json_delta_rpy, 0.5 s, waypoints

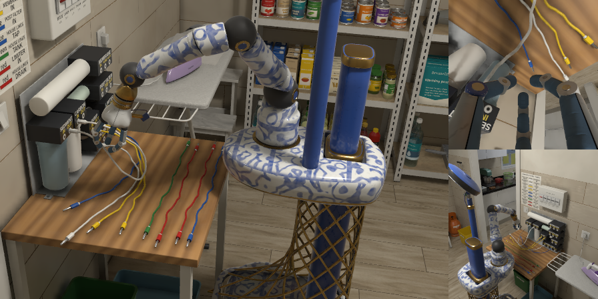R 558 253 212, 36 2 -93, -12 99 -3, 24, tips 0 -20 147, 17 10 147, -17 10 146. Base. Camera -39 1747 1075, 14 -87 -48, -98 -18 4

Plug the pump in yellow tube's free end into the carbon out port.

{"arm": {"position": {"x": -20.1, "y": 112.9, "z": -144.9}, "rotation": {"roll": -1.6, "pitch": 20.4, "yaw": 7.3}, "index": {"index_x": 0.7, "index_y": 0.4, "index_z": -0.5}, "middle": {"middle_x": -0.6, "middle_y": -0.3, "middle_z": 0.4}}}
